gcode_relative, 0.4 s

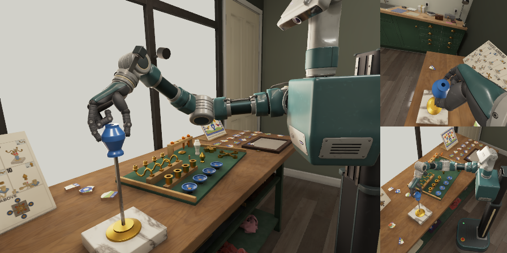R 576 182 295, -29 30 -91, 74 68 -1, 33, tips 14 14 125, 14 78 125, 6 45 63, -10 43 56, -22 41 51. Base. Camera 307 633 399, 17 -97 -19, -99 -17 -4

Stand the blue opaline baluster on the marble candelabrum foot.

G91 G1 X-0.2 Y0.5 Z-37.0 A0.0 B0.0 C0.0 S17.5
